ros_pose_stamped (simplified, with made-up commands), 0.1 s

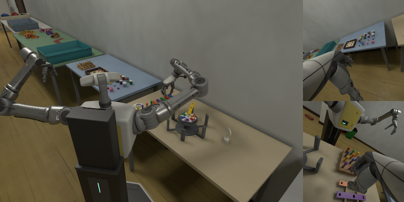R 589 -286 157, -1 0 -100, -54 84 1, 28, tips 15 29 134, 26 73 135, 7 73 135, -11 43 71. L 359 536 341, 0 0 -100, -100 0 0, 104, tips 9 10 133, 25 -112 135, 7 -113 135, -11 -113 131. Base. Camera -814 -416 952, 84 16 -52, 18 -98 -1
right_pose: {position: {x: 0.5891, y: -0.2862, z: 0.1570}, orientation: {x: 0.279, y: -0.960, z: -0.003, w: 0.004}}
right_gripper: {position: 0.0284}
right_thumb: {thumb_x: 0.0150, thumb_y: 0.0286, thumb_z: 0.1338}
right_index: {index_x: 0.0256, index_y: 0.0731, index_z: 0.1349}
right_middle: {middle_x: 0.0065, middle_y: 0.0734, middle_z: 0.1351}
right_ring: {ring_x: -0.0107, ring_y: 0.0435, ring_z: 0.0710}
left_pose: {position: {x: 0.3589, y: 0.5362, z: 0.3414}, orientation: {x: 0.707, y: -0.707, z: -0.001, w: 0.001}}
left_gripper: {position: 0.1037}
left_thumb: {thumb_x: 0.0088, thumb_y: 0.0100, thumb_z: 0.1331}
left_index: {index_x: 0.0249, index_y: -0.1124, index_z: 0.1349}
left_middle: {middle_x: 0.0065, middle_y: -0.1126, middle_z: 0.1353}
left_ring: {ring_x: -0.0114, ring_y: -0.1133, ring_z: 0.1313}
base: {forward: 0.0000, left: 0.0000, turn_left: 0.000}

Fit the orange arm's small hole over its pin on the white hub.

right_pose: {position: {x: 0.6126, y: -0.2435, z: 0.1474}, orientation: {x: 0.357, y: -0.934, z: -0.003, w: 0.000}}
right_gripper: {position: 0.0281}
right_thumb: {thumb_x: 0.0153, thumb_y: 0.0284, thumb_z: 0.1338}
right_middle: {middle_x: 0.0065, middle_y: 0.0735, middle_z: 0.1351}
right_ring: {ring_x: -0.0108, ring_y: 0.0433, ring_z: 0.0711}
left_pose: {position: {x: 0.3589, y: 0.5366, z: 0.3409}, orientation: {x: 0.707, y: -0.707, z: 0.000, w: 0.001}}
